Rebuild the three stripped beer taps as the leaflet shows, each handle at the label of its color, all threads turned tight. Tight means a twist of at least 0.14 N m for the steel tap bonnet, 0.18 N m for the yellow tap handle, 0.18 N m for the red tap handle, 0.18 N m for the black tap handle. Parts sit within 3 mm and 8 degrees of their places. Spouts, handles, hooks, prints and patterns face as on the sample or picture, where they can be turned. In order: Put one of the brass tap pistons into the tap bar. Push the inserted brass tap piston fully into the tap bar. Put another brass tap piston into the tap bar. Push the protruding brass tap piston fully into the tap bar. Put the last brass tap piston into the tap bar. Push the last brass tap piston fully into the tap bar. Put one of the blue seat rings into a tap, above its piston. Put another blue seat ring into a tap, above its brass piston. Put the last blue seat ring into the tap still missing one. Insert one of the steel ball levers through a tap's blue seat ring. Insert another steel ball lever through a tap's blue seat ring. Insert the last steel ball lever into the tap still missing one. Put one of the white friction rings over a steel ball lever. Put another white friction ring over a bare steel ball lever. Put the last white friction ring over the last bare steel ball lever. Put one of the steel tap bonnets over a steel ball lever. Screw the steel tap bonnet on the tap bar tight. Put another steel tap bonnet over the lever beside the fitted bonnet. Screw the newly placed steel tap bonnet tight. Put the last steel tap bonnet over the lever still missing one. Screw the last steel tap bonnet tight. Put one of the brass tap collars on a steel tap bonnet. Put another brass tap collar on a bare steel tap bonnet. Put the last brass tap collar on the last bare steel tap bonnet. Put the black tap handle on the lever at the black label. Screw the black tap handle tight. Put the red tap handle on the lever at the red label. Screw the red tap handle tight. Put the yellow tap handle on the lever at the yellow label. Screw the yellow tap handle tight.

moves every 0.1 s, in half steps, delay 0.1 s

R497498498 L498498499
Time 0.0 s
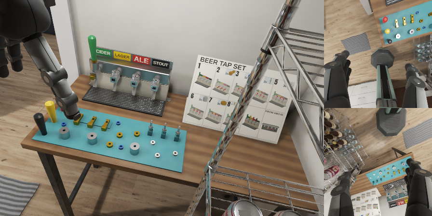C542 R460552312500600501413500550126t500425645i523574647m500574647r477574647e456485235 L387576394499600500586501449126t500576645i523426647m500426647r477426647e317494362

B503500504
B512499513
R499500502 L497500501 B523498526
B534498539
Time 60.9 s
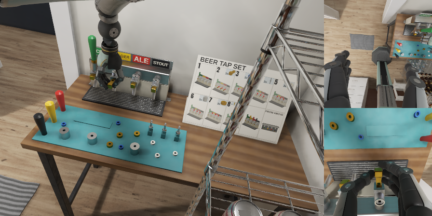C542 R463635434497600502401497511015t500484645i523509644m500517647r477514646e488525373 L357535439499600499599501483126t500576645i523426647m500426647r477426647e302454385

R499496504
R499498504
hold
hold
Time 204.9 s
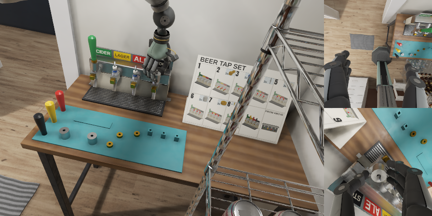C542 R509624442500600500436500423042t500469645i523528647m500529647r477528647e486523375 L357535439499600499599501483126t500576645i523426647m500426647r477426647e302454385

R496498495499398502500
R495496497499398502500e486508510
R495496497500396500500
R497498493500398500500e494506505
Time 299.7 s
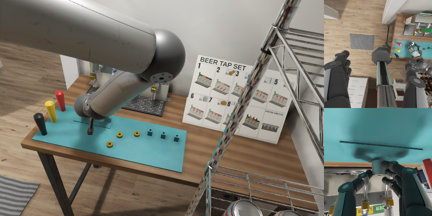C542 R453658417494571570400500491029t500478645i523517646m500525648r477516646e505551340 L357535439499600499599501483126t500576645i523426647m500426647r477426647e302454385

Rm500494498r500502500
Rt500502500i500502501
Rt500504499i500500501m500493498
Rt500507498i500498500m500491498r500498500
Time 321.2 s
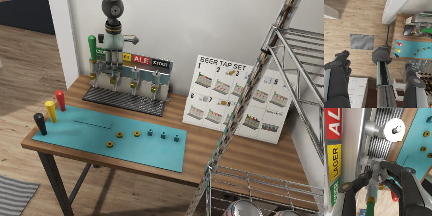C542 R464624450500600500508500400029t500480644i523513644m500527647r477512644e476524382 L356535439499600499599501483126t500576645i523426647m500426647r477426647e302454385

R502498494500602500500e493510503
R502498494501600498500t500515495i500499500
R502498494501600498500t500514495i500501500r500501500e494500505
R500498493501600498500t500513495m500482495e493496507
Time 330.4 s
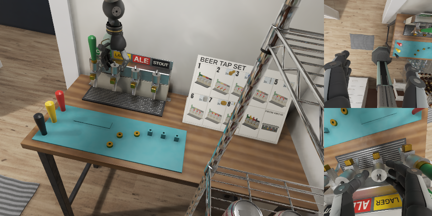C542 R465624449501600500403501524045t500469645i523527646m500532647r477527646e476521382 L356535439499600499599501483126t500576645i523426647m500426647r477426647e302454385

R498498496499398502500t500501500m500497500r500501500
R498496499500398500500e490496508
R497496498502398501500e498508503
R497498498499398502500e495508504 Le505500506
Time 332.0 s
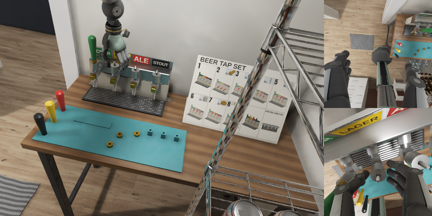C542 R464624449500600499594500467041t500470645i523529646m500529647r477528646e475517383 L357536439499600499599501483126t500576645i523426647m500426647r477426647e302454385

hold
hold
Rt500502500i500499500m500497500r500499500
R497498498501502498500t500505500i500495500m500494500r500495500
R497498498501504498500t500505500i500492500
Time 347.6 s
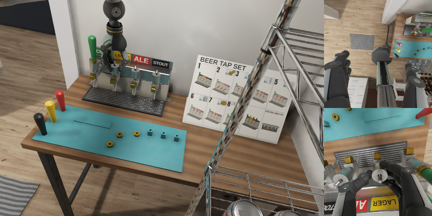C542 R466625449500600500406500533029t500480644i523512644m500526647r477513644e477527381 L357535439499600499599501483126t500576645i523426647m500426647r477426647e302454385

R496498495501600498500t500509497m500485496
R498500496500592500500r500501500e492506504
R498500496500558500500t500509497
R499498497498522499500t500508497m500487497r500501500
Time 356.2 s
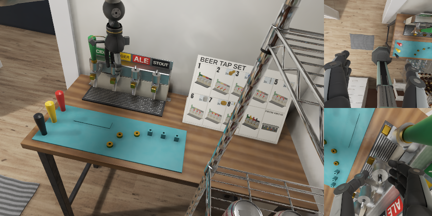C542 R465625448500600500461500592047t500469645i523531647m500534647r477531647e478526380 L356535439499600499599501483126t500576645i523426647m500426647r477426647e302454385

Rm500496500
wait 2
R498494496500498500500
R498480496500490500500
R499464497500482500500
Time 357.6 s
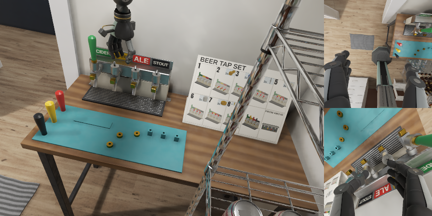C542 R475611447500600500423500564044t500469645i523530646m500530647r477530647e483514377 L356535439499600499599501483126t500576645i523426647m500426647r477426647e302454385

R553498490500466500500
R554496488500464500500
R554496488500464500500
R554498488500464500500
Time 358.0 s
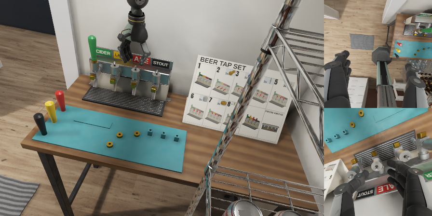C542 R487611445500600500409500541044t500469645i523530646m500530647r477530647e486513375 L357535439499600499599501483126t500576645i523426647m500426647r477426647e302454385

R554498488500464500500
R553498490501464498500
R553496490501464498500
R551500489500466500500e494520505
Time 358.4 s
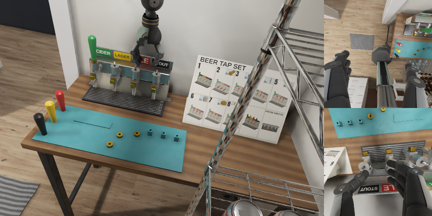C542 R499611443500600500401500515044t500469645i523530646m500530647r477530647e488512373 L357535439499600499599501483126t500576645i523426647m500426647r477426647e302454385

R544514492498470499500e490532515
R530532491498478499500e484538516 Le507502505
R513544495501488498500e485542514
R502550497e482550512
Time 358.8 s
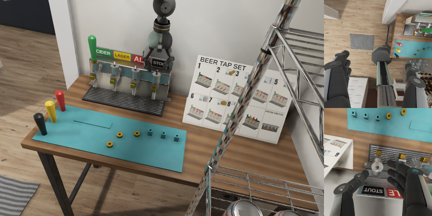C542 R509615442500600499400500493044t500469645i523530646m500530647r477530647e487517374 L357535439499600499599501483126t500576645i523426647m500426647r477426647e302454384

R496548495e481546514
R495528497500500500500
R498510496
hold
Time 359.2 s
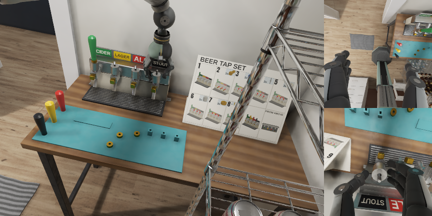C542 R510625442500600500400500491044t500469645i523530646m500530647r477530647e485525376 L357535439499600499599501483126t500576645i523426647m500426647r477426647e302454385

R496498495
hold
hold
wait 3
R495496497
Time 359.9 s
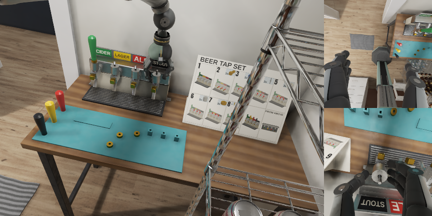C542 R510625442500600500400500491044t500469645i523530646m500530647r477530647e485525376 L357535439499600499599501483126t500576645i523426647m500426647r477426647e302454385

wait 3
Rt500504500i500497500m500496500r500497500
Rt500508500i500493500m500492500r500493500
R499498494500502500500t500510500i500490500m500489500r500490500
Rt500512500i500489500m500492500r500489500
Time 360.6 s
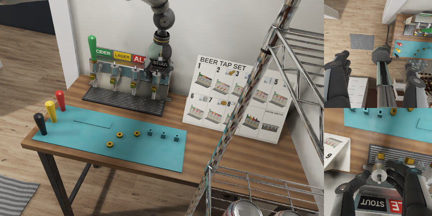C542 R510625442500600500400500492033t500475645i523524647m500526647r477524647e485525376 L357535439499600499599501483126t500576645i523426647m500426647r477426647e302454385

R501496496501504498500t500503499i500500499m500497499r500500499
R501498496501506498500t500512495i500497498m500491497r500497498
R501498496500510500500t500523488i500492496m500483494r500492496
R501498496500516500500t500529484i500487495m500478492r500487495
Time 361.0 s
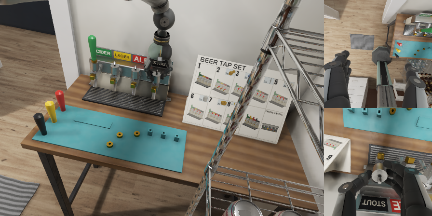C542 R510625442500600500400500497029t500481644i523518645m500527647r477518645e485525376 L357535439499600499599501483126t500576645i523426647m500426647r477426647e302454385

R499496494500526500500t500526486
R495494494501534498500t500527486i500490497m500470490r500490497
R495494494499542497500i500492498r500493499
R495494494501546498500m500468490r500497500
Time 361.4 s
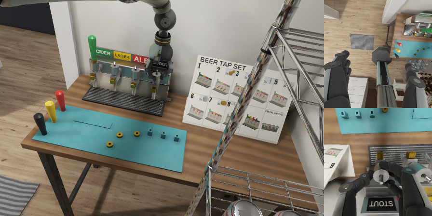C542 R511625441500600500401500516028t500484643i523511643m500529647r477509642e485526375 L357535439499600499599501483126t500576645i523426647m500426647r477426647e302454385

R495494494501548498500m500467489
R493496493500550500500i500496498
R492496494500548500500t500526487i500497499m500465487r500496499
R492496497501548498500
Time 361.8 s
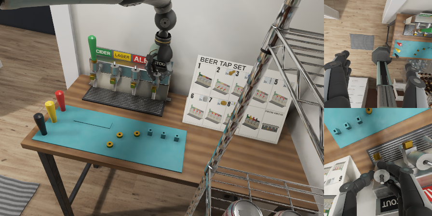C542 R511625440500600500415500552027t500485642i523506642m500530648r477509643e485528375 L357535439499600499599501483126t500576645i523426647m500426647r477426647e302454385

R492494497501548498500
R492494497500546500500i500502501m500463486r500496498
R492496497500542500500i500504502
R491496499499534497500i500506503
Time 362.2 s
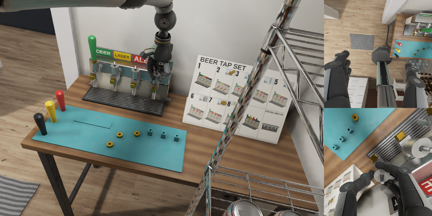C542 R511625440499600500433500574028t500485643i523503641m500531648r477509643e486529374 L357535439499600499599501483126t500576645i523426647m500426647r477426647e302454385

R493494500501526498500t500524488i500508503
R493494500500520500500
Rt500523489m500464487r500497499
Rt500522489r500498499
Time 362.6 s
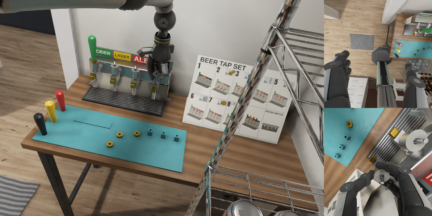C542 R510625440500600499446500584027t500485643i523504641m500530648r477508642e485530375 L357535439499600499599501483126t500576645i523426647m500426647r477426647e302454385

hold
R494496501t500521489m500465487
Rt500521490r500499500
hold
Rt500516493i500504502m500475493
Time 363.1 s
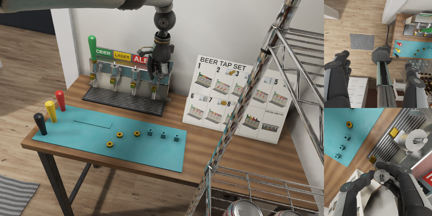C542 R510625440500600499446500584028t500484643i523504642m500530648r477508643e485530375 L357535439499600499599501483126t500576645i523426647m500426647r477426647e302454385

Rt500506498i500501501m500490498r500499500
Rt500499500i500501500m500501500r500500499
Rr500501500
Ri500503500m500501500
Rt500500499m500501500r500502500
Rt500498499i500506501m500503499r500505500
Rt500492500i500516503m500505499r500514502
Rt500485501i500528505m500507499r500524504
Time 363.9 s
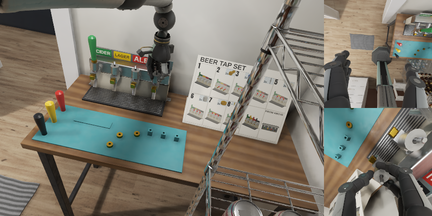C542 R510625440500600499447501585034t500481643i523505640m500533648r477509642e485531375 L357535439499600499599501483126t500576645i523426647m500426647r477426647e302454385

Rt500485501i500534505m500507499r500530504
Rt500489501i500532503m500504499r500519502
Ri500510502m500501500r500506501
Ri500498501m500498500r500498501
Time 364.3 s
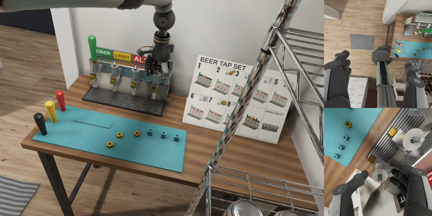C542 R510625441500600499447500585055t500467644i523540646m500540647r477536646e484530375 L357536439499600499599501483126t500576645i523426647m500426647r477426647e302454385

Ri500492500m500497500
Rm500497500
R496496495i500497500m500497500
Rm500497500r500499500
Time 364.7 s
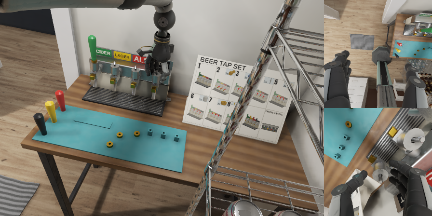C542 R510625441500600499447500585054t500466644i523534646m500537647r477534647e485530375 L357535439499600499599501483126t500576645i523426647m500426647r477426647e302454385

Rm500497500
R496494495m500497500
R496484495500494500500
R496470495500484500500
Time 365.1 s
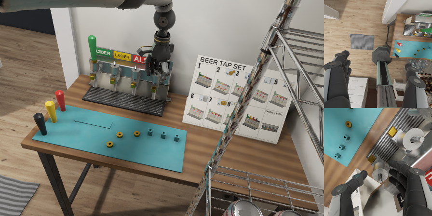C542 R510624441500600499445500584051t500466644i523533647m500534647r477533647e485530375 L357535439499600499599501483126t500576645i523426647m500426647r477426647e302454385

R495456494500476500500
R496448492500472500500e513460492
R496450485500468500500e521456487
R494460477500468500500e525466478
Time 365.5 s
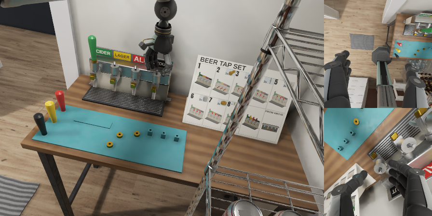C542 R510614440500600500429500570050t500466644i523533647m500534647r477533647e490521371 L357535439499600499599501483126t500576645i523426647m500426647r477426647e302454385

R492476466500470500500
R490490454500472500500
R490496457500476500500
R492494466499480502500e519488479
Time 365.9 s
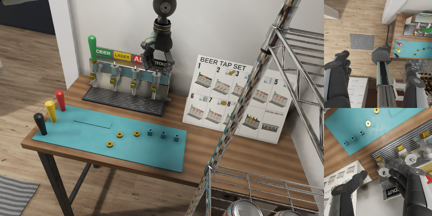C542 R509611433501600500417501556050t500466644i523533647m500534647r477533647e497518364 L357535439499600499599501483126t500576645i523426647m500426647r477426647e302454385

R493494476499486502500e510484490
R494496481500492500500e506486492
R495498489500496500500e500494500
Re495502507
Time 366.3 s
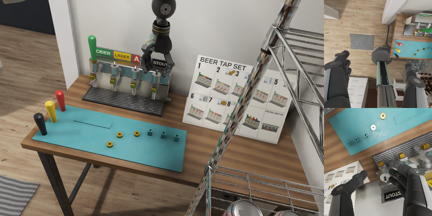C542 R508611428500600500412500547050t500466644i523533647m500534647r477533647e501514359 L357536439499600499599501483126t500576645i523426647m500426647r477426647e302454385

hold
hold
hold
hold
Rt500498501i500504501m500502500r500504501
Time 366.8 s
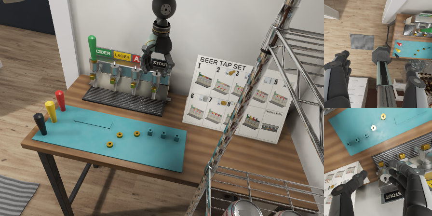C542 R508611428500600500412500547050t500466644i523533647m500534647r477533647e501514359 L357535439499600499599501483126t500576645i523426647m500426647r477426647e302454385

Rt500488504i500516502m500511503r500516501
Rt500477504i500539499m500526503r500542498
Rt500468501i500555489m500534500r500557487
Rt500471498i500545486m500529497
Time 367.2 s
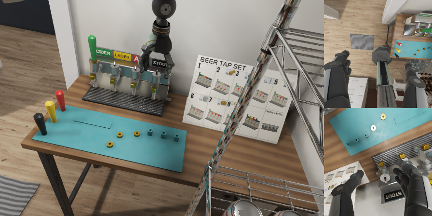C542 R508611428500600500412500547082t500451648i523559649m500551650r477561649e501514359 L357535439499600499599501483126t500576645i523426647m500426647r477426647e302454385

Rt500480497i500527487r500526487
Rt500487497i500515489r500515490
Ri500510492r500510493
Ri500507494
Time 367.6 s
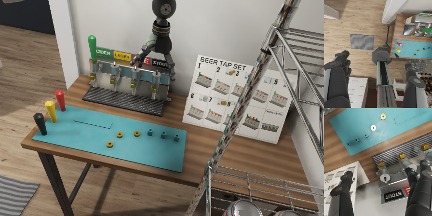C542 R508611428500600500412500547126t500427646i523597633m500573647r477599632e501514359 L357535439499600499599501483126t500576645i523426647m500426647r477426647e302454385

R493502493500496500500t500502499m500497499
R485512483500490500500t500507500m500493500
R480522472500486500500t500510500m500491500
R478526468500484500500t500511500m500490500
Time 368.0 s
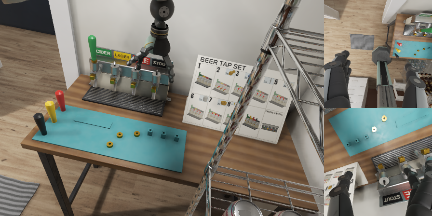C542 R506613426500600499410500543121t500430646i523602629m500568647r477601631e502515358 L357535439499600499599501483126t500576645i523426647m500426647r477426647e302454385

R473530465500482500500t500509499m500490499
R469536460500480500500t500508499m500490499
R467538460500478500500t500506500m500490500
R468538459500476500500t500506500m500489500
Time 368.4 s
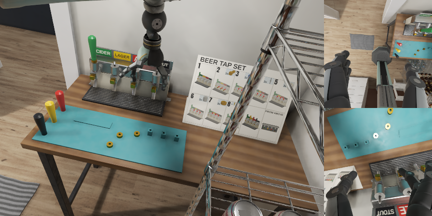C542 R501620419500600499404500530097t500440645i523602629m500555646r477601631e505517353 L357535439499600499599501483126t500576645i523426647m500426647r477426647e302454385

R468538459502476501500t500507500m500488499
R468538459502478501500t500508499m500488493
R467538456500478500500t500508500m500489489
R468538459500478500500t500508499m500490486
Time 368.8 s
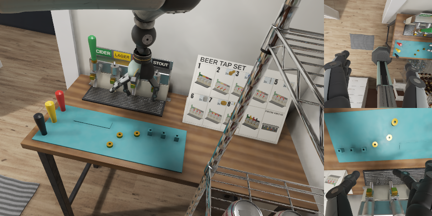C542 R493630409500600500401500510072t500449645i523602629m500538640r477601631e509521347 L357535439499600499599501483126t500576645i523426647m500426647r477426647e302454385

R468538459500476500500t500509496m500490490
R469538460500476500500t500509493m500490495
R468538459500478500500t500509490m500496498e500510500
R467538456499478502500t500510487m500496499
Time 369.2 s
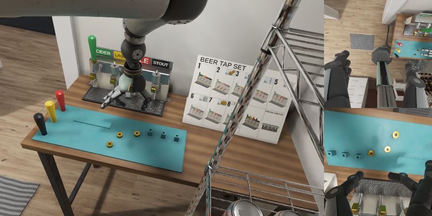C542 R487638402501600500400501495052t500458641i523602629m500528631r477601631e509524345 L357535439499600499599501483126t500576645i523426647m500426647r477426647e302454385

R468536459502476501500t500510490m500498500
R469538457500476500500t500509494
R468538459500478500500t500505499
R469538460500478500500t500497504i500499501m500495498r500501499e498528496
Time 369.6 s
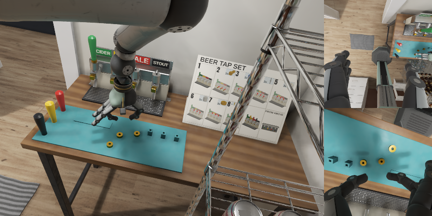C542 R480648392501600500403500475037t500471629i523602629m500525631r477601631e509528344 L357535439499600499599501483126t500576645i523426647m500426647r477426647e302454385

R471538461500478500500t500494503i500501500m500499500e499528494
R470538462502480501500t500499499r500502498e497526498
R472534466502482501500t500502498m500502501r500502498
R480532472500486500500
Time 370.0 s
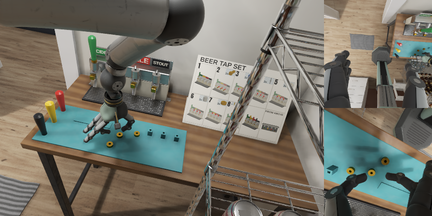C542 R475656385500600500407500462039t500468630i523603629m500524630r477601631e509532343 L357535439499600499599501483126t500576645i523426647m500426647r477426647e302454385

R485530480500490500500t500502499
R489524485500492500500t500504499
R491522489500494500500r500503497
R493518493500496500500
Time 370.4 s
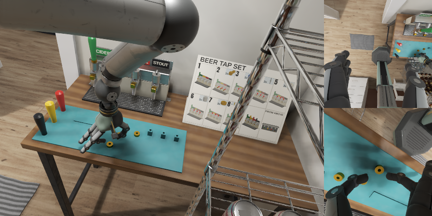C542 R472663381500600500411500455036t500471629i523603629m500525631r477600631e508536344 L357535439499600499599501483126t500576645i523426647m500426647r477426647e302454385

R496512495t500502500
Rr500504496
hold
Rr500503498
hold
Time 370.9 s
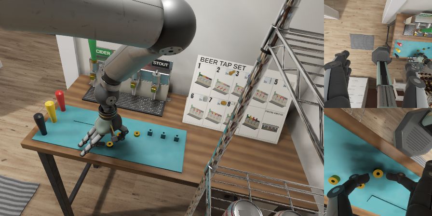C542 R471665381500600500411500454034t500473629i523603629m500525631r477600631e507538345 L357535439499600499599501483126t500576645i523426647m500426647r477426647e302454385

hold
hold
hold
R499498502
hold
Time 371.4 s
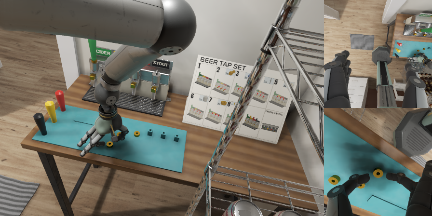C542 R471665381500600500411500454034t500473629i523603629m500525631r477602629e507538345 L357535439499600499599501483126t500576645i523426647m500426647r477426647e302454385

hold
hold
R498510499
R497522498
